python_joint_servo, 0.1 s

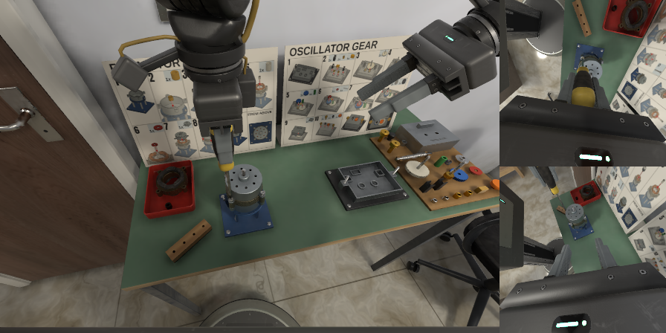R joints 120 59 -85 119 -58 43 88, 427 -200 316, 0 71 -71, 100 0 0, 46. L joints 139 9 -95 117 -68 44 124, 359 39 280, 0 0 -100, 99 16 0, 29. Torso joints 618. Base. Head 0 50. Camera 128 0 510, 64 0 -77, 0 -100 0
right.servo_j([2.099, 1.033, -1.485, 2.078, -1.012, 0.757, 1.536])
right.gripper.move(0.046)
left.servo_j([2.419, 0.163, -1.650, 2.037, -1.189, 0.763, 2.158])
left.gripper.move(0.029)
torso.move(0.618)
base.move(0.000, 0.000, 0.000)
head.move(-0.001, 0.873)

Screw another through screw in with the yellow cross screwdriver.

right.servo_j([2.099, 1.032, -1.485, 2.076, -1.013, 0.758, 1.535])
left.servo_j([2.375, 0.161, -1.612, 2.044, -1.233, 0.738, 2.706])
left.gripper.move(0.000)
